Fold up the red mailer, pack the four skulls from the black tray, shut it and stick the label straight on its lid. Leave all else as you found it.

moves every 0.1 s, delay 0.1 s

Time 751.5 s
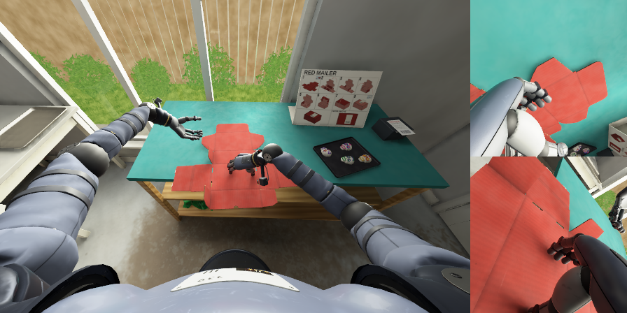C553 R511661347502598518401498517086t515496624i521598625m504596625r488596622l472597606e590617282 L459631395597511522510401502068t515494624i521412626m504412625r488412622l473410609e410582307 E500553

Ri499494502 Le505513497
Rt507526502i499493502 Le506512497
Le507512497
Ri500492501 Le508512498
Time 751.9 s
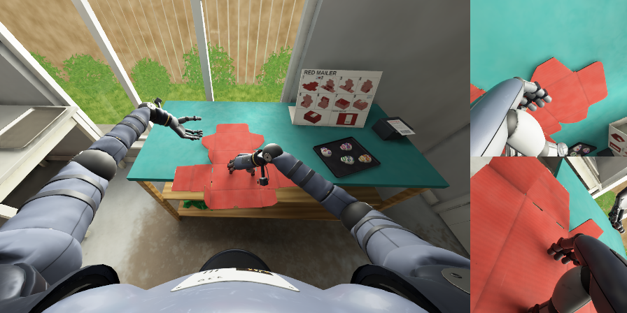C553 R511661347501598518401498517086t515496624i521598626m504596625r488596622l472597606e590617282 L459631395597511522510401502068t515494624i521412626m504412625r488412622l473410609e413587305 E500553

Le508511498
Le509510498
Le510510499
Ri500492501 Le511509499
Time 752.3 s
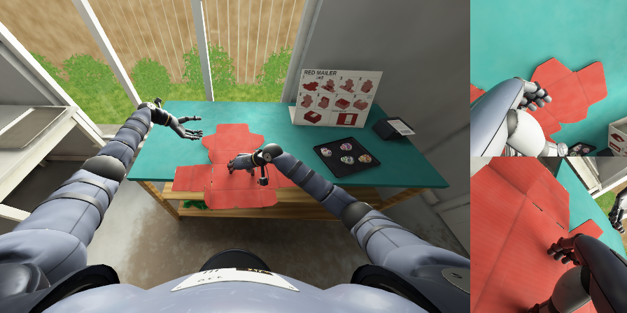C553 R510661347501598518401498517086t515495624i521597625m504596625r488596622l472597606e590617282 L459631395597510522510401502068t515494624i521412626m504412625r488412622l473410609e416592305 E500553

Rt508527501 Le511508500
hold
Ri499491501
Rt508528501
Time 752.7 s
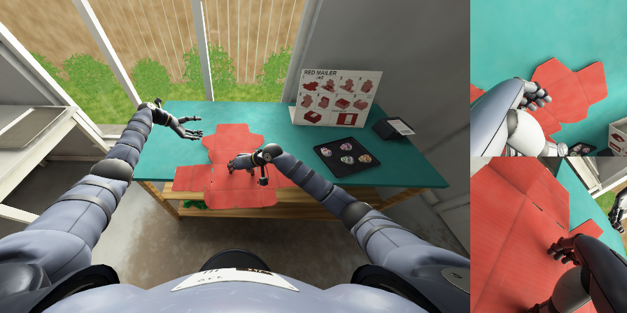C553 R510661347501598518401498517086t515495624i521597625m504596625r488596622l472597606e590617282 L459631395597510522510401502068t515494624i521412626m504412625r488412622l473410609e420595304 E500553

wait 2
Ri500490501 L518512508500499500500
L537522512
Rt508529501 L543526512499499500500
L537525509500498500500
